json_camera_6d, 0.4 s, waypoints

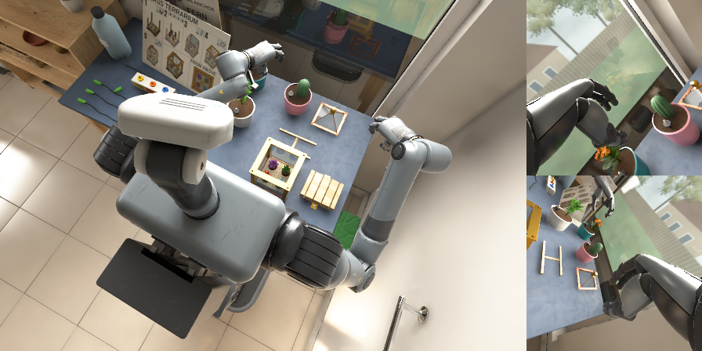R 368 -120 895, 9 6 99, -41 -91 9, 36, tips 16 20 123, 26 73 124, 6 74 124, -13 40 67. L 29 -392 1003, 23 -2 97, -69 70 18, 54, tips 16 -12 123, 27 -82 124, 6 -82 125, -13 -40 66. Base. Camera 1924, 3 -34 -94
{"right": {"position": [0.368, -0.120, 0.895], "rotation": [-0.907, 0.418, 0.057, -0.412, -0.907, 0.091], "gripper": 0.036, "thumb": [0.016, 0.020, 0.123], "index": [0.026, 0.073, 0.124], "middle": [0.006, 0.074, 0.124], "ring": [-0.013, 0.040, 0.067]}, "left": {"position": [0.029, -0.392, 1.003], "rotation": [0.682, 0.716, -0.147, -0.692, 0.698, 0.184], "gripper": 0.054, "thumb": [0.016, -0.012, 0.123], "index": [0.027, -0.082, 0.124], "middle": [0.006, -0.082, 0.125], "ring": [-0.013, -0.040, 0.066]}, "base": [0.000, 0.000, 0.000]}

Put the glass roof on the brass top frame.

{"right": {"position": [0.414, -0.117, 0.853], "rotation": [-0.976, 0.114, 0.185, -0.096, -0.990, 0.103], "gripper": 0.036, "thumb": [0.016, 0.020, 0.123], "index": [0.026, 0.073, 0.124], "middle": [0.006, 0.074, 0.124], "ring": [-0.013, 0.041, 0.066]}, "left": {"position": [0.146, -0.353, 1.032], "rotation": [0.525, 0.823, -0.218, -0.791, 0.566, 0.231], "gripper": 0.054, "thumb": [0.016, -0.012, 0.123], "index": [0.026, -0.082, 0.124], "middle": [0.006, -0.082, 0.125], "ring": [-0.013, -0.040, 0.066]}, "base": [0.000, 0.000, 0.000]}
